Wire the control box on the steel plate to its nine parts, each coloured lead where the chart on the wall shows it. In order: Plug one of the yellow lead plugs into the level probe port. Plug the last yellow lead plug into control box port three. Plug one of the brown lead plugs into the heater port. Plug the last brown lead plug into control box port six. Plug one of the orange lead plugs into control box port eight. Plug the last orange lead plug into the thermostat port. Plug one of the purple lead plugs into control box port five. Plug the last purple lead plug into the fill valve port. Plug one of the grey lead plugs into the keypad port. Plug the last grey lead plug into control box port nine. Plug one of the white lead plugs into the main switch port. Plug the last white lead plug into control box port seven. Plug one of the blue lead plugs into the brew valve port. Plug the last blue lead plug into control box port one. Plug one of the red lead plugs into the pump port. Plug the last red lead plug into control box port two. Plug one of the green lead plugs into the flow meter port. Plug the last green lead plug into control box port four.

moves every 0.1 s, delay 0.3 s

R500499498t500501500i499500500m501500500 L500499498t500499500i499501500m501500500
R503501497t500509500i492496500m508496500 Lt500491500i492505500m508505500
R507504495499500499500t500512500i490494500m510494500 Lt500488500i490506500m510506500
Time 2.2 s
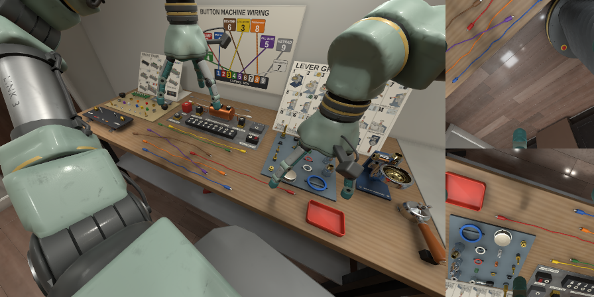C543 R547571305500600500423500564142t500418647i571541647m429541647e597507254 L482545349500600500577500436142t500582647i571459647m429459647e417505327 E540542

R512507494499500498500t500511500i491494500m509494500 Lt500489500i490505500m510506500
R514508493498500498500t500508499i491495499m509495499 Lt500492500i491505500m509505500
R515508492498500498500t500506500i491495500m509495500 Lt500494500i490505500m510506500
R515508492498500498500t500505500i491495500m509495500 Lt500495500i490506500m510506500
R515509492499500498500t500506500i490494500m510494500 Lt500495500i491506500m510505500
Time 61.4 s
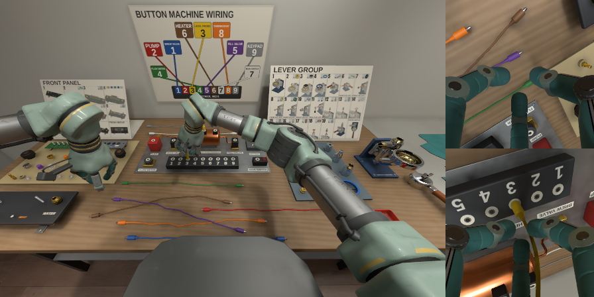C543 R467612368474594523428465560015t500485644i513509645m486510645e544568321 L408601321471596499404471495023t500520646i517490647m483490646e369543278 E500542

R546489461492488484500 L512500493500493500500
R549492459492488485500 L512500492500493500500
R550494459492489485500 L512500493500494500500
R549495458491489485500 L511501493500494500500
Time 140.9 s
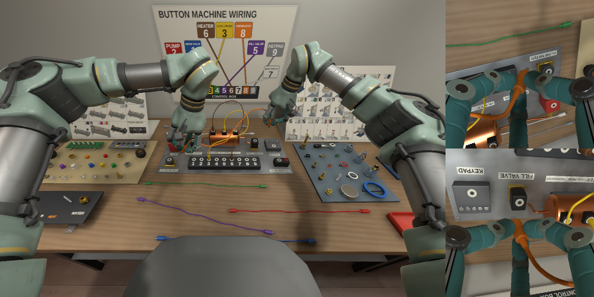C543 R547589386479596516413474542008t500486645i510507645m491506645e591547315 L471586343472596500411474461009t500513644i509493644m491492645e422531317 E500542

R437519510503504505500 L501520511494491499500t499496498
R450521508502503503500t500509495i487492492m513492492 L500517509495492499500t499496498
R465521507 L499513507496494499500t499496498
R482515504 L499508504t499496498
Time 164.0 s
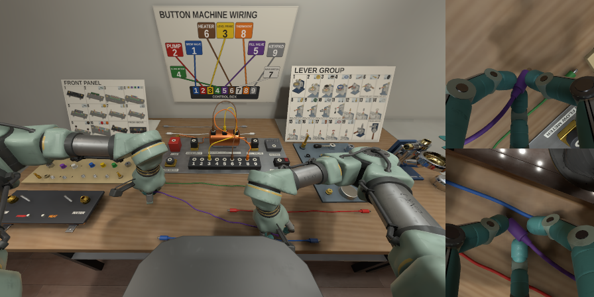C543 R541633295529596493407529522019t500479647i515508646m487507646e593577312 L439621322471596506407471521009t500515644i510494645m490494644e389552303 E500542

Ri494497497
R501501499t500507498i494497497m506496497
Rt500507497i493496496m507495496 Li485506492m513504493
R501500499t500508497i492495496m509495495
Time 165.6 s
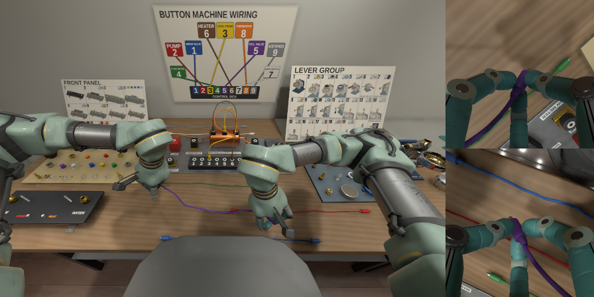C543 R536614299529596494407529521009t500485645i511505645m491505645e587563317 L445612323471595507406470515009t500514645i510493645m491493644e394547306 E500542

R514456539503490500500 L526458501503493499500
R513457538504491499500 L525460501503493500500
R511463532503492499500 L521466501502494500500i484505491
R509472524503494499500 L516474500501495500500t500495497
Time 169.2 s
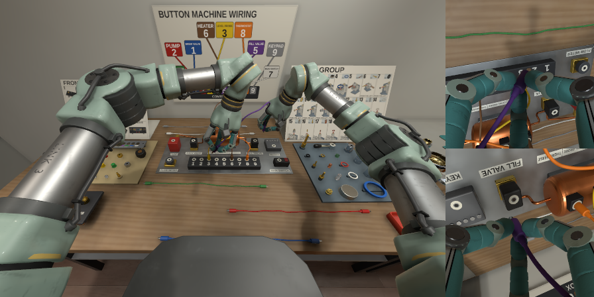C543 R545600390470592526432460562008t500485645i511505645m491504645e595562313 L497590347473596492415472456009t500514644i510493645m491493644e448535321 E500542

R494510501501501501500 L499504501i483506490
hold
hold
hold
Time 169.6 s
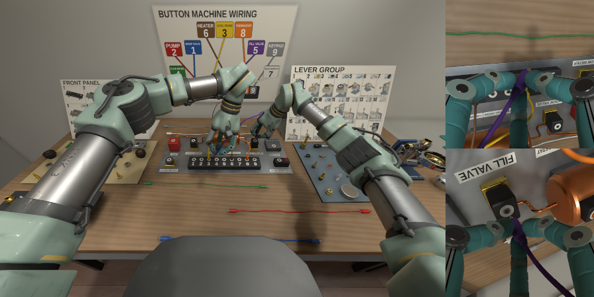C543 R541613395469590529436457564008t500485645i511505645m491504645e589572314 L497596350475595484418470451009t500514644i510493645m491493644e452540322 E500542

R499499499 Lm516503491
hold
Li483505490
L498498498
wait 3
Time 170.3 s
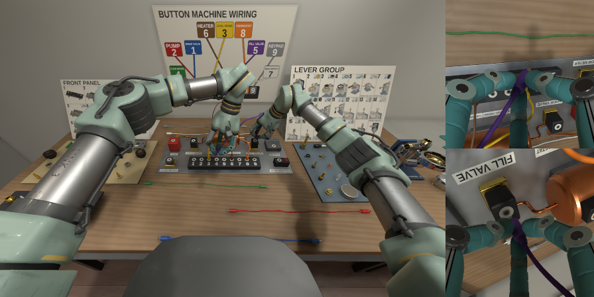C543 R541613396468590530437456564008t500485645i511505645m491504645e589572314 L497597350475596485418470451009t500514644i510493645m491493644e452540322 E500542

R499500499500500499500
R499502500
R499504500501500498500
R499505500 Li483505491
R499506499
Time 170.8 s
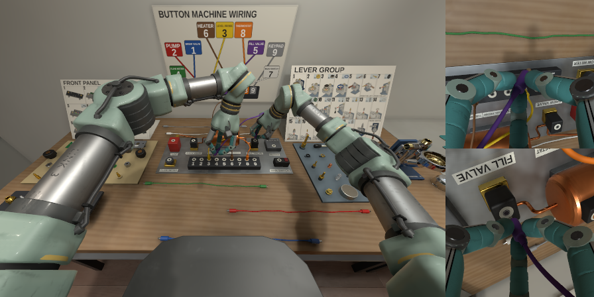C543 R541613396468590530437457564008t500485645i511505645m491504645e588572314 L497597350475596485418470451009t500514644i510493645m491493644e451540322 E500542

R499507499500500500500
R499507499 Li483505490
R499507498 Lt500497499
R499508499
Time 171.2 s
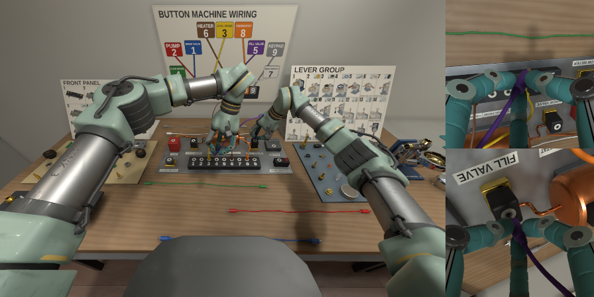C543 R541616396470590530436457564008t500485645i511505645m491504645e588573314 L497597350475596485418470451009t500514644i510493645m491493644e452540322 E500542

R499508499
hold
hold
hold
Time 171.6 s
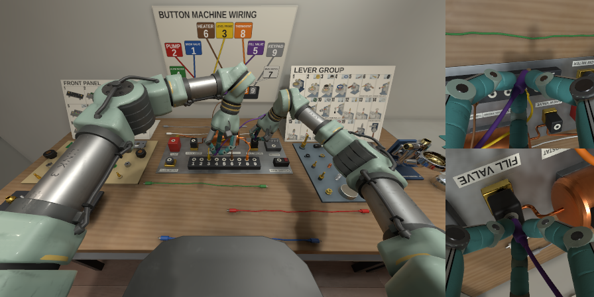C543 R541617396469590530436457564008t500486645i511505645m491505645e588574315 L497596351475596485418470451009t500515645i510493645m491493644e452540322 E500542

R499505499499500500500t500514493i479488486m521487485
Rt500517491i476485482m525485481
R499507499498500500500m526484480
R499510499t500517491i475485481
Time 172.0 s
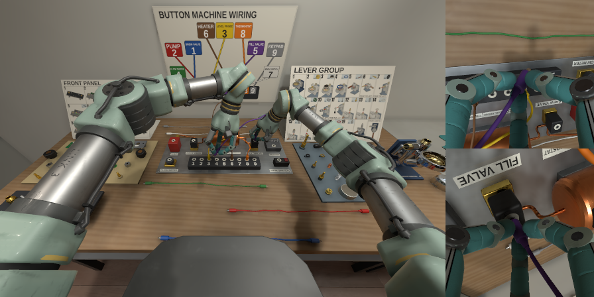C543 R541618397469590530436457564008t500486644i510506645m491506645e588574315 L497597351475596485418470451009t500515645i510493645m491493644e452540322 E500542

R499511499
R499512499
R499512499
hold
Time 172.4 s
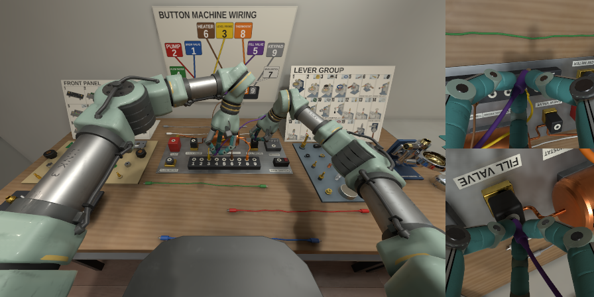C543 R541618397469590529436457564007t500487644i510506644m491505645e587574315 L497596351475596485418470451009t500515645i510493645m491493644e452540323 E500542

hold
R498504499
R498500499
R498497500
R498495499t500513494i480489487m520488486
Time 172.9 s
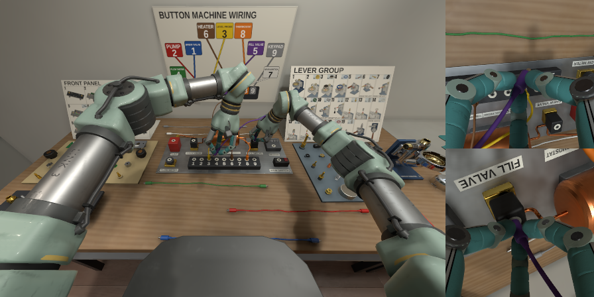C543 R541619397469590529436457564007t500487644i510506644m491505645e587575316 L497596351475596485418470451009t500515645i510493645m491493644e452540323 E500542

Rt500505498i493496496m507496496
Rt500500499i500501500m500501500
R499496499t500499499i501502500m499502500
Rt500499499i501502500m499502500
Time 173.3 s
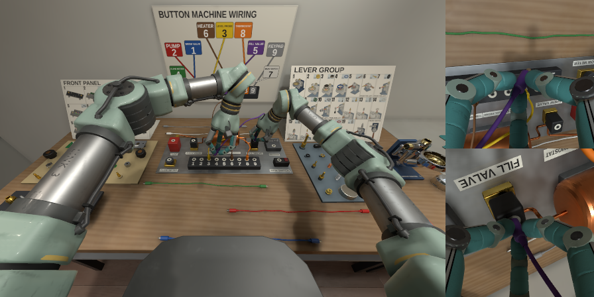C543 R541618396469591528436458565008t500485645i511505645m491504645e587574315 L497597351475595485418470451009t500515645i510493645m491493644e452540322 E500542

hold
R499496499
R499493499
R499487498
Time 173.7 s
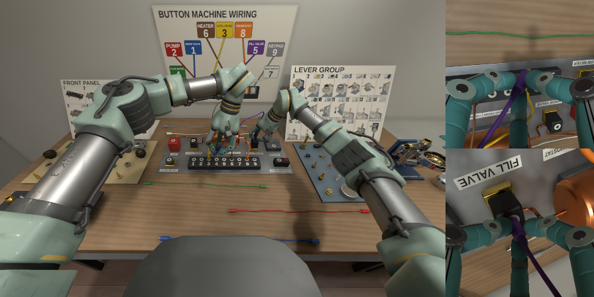C543 R541618396469591528436458564013t500483645i512507645m489506645e587574315 L497597350475596485418470451009t500515645i510493645m491493644e451540322 E500542

R501476497t500502499
R504467493 L499499499501500499500
R517465480 L499501502503499496500
R528468466500499499500t500500501i503502500m495502500 L499504506506498492500
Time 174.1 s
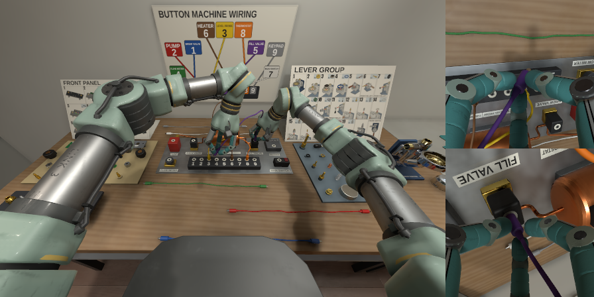C543 R541616396469591529436458564013t500482645i512507645m489507645e587573315 L497597350475596485418470451009t500515645i510493645m491493644e451540322 E500542

R533475456499496496500t500498502i504502501m494503501 L499506509508496489500i483504490
R527480454497492492500t500497502i504502501 L499507510509496488500
R518485455495487488500i503502501 L498507511509496487500
R511489456493484485500t500498501 L498508512509496487500
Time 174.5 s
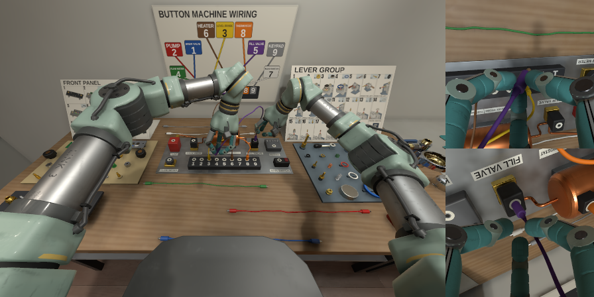C543 R547606390469591529436458564015t500484644i513508645m487507645e594568313 L497598352480597488417476449009t500515645i510493645m491493644e450541322 E500542

R510491453493483484500i501501501 L498508512509496487500
R512493448493483484500 L499508511510497487500i483504491
R517495441493483484500 L499507510510497487500
R520497436493483485500m499500500 L499507509510497487500
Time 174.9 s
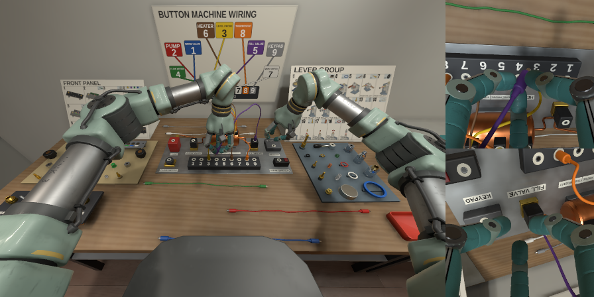C543 R553601375478595521423470556022t500481646i517510646m484509646e605563307 L497600356494600497417493444009t500515645i510493645m491493644e441548323 E500542

R522498433493484485500 L499507509509496487500i483504490
R523499431494484485500 L500508509509496487500
R524499431494484485500 L500508509509496487500
R524499431494484485500 L500509508509496487500
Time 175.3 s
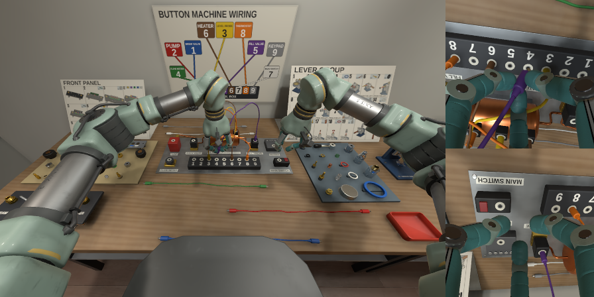C543 R559600357492599511410488542023t500481647i517510647m483510646e612556303 L498603360508599508420511441009t500515645i510493645m491493644e433556322 E500542

R523499431493485485500 L501512510509497488500i483504491
R523499431493485485500 L502517512509497489500
R523499431493485485500 L506525514508497490500
R523499433494485486500 L509531514507497491500t500491496i487509492m511508493
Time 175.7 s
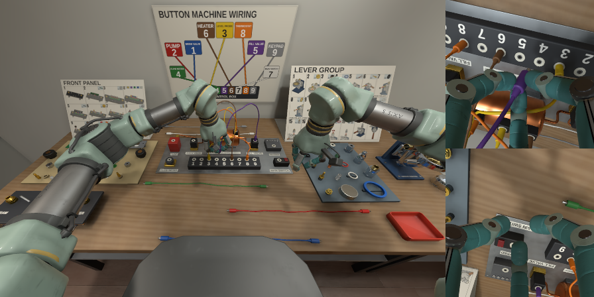C543 R568600334507600505403506525023t500480647i517510647m483510646e621551295 L498606364522596518425528440009t500515645i510493645m491493644e426565321 E500542

R519499443495487488500 L510530511506498492500
R515499456496490491500 L508525508505498494500
R508499474497494494500 L504514504i486508492m512507493
R503499487 L501507502
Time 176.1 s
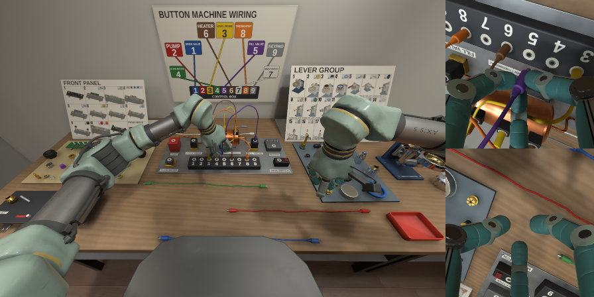C543 R576600313523597502403523508023t500480647i517510647m483510646e627547287 L501614369531591527431541440009t500514645i510494645m490494644e424576318 E500542

hold
hold
hold
hold
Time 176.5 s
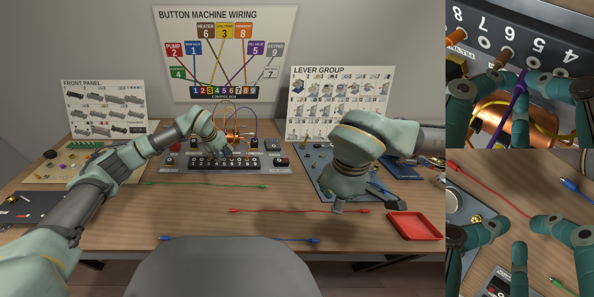C543 R579600304529596501404529500023t500480647i517510647m483510646e629545284 L503620371534589531434546441009t500515645i510495645m490495644e424583316 E500542

hold
hold
R498498499
hold
hold
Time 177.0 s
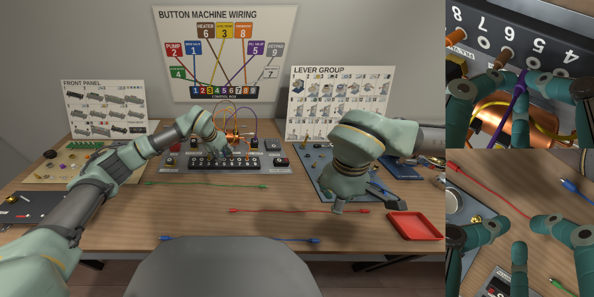C543 R579600304529596500404529500023t500480647i517510647m483510646e629545284 L503620371534589531434546441009t500515645i510495645m490495644e424583316 E500542

hold
L500499499499500502500
L500501499498500503500
L500503499498500503500
L499505499
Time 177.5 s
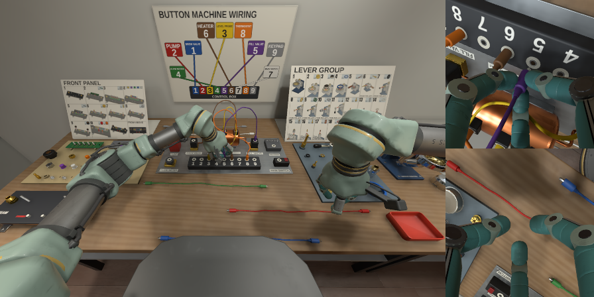C543 R579600304529596500404529500023t500480647i517510647m483510646e629545285 L503620371534589531434546441009t500515645i510495645m490495644e424583316 E500542

L499506498
L499508499
L499508499
L499508499
